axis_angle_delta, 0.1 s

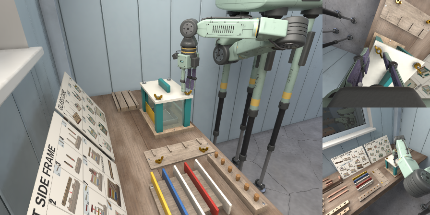R 528 134 938, 0 0 -100, 92 40 0, 37. Base. Camera 921 868 1252, -31 -84 -45, -94 35 -1

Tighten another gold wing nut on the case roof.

position: -0.5 -0.4 0.0; rotation: 0.07 0.05 1.00 1.5; gripper: 3.7
